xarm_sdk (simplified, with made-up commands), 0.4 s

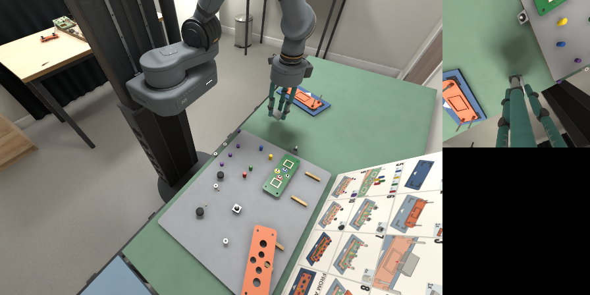R 408 197 66, 0 -1 -100, 21 -98 1, 40. Base. Camera 605 -362 572, -41 47 -78, 79 61 -5
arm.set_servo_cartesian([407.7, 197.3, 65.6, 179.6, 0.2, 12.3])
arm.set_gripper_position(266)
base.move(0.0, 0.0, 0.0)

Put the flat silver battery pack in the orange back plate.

arm.set_servo_cartesian([421.0, 302.0, 66.3, 180.4, -0.4, 12.3])
arm.set_gripper_position(207)
base.move(0.0, 0.2, 0.0)
